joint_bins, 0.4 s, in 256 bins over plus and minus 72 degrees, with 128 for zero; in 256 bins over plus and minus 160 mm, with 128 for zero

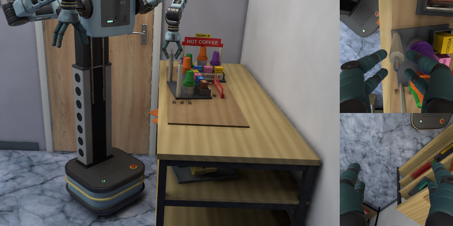R joints -49 80 75 124 99 -115 -63, 319 -412 308, 0 0 -100, 0 100 0, 112, tips 19 -66 131, 19 66 131, -19 66 131, -19 -66 131. L joints -44 135 37 131 -75 58 113, 360 184 176, 0 0 -100, 69 72 0, 29, tips 19 23 131, 19 -23 131, -19 -23 131, -19 23 131. Torso joints 778. Base. Camera 1597 -1224 619, -61 70 -39, 74 67 6

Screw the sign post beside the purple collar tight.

128 128 128 128 128 128 128 255 128 128 128 128 128 128 128 128 128 128 128 128 132 127 122 127 130 126 192 67 128 128 128 128 128 128 128 128 128 128 128 128 129 128 128 128
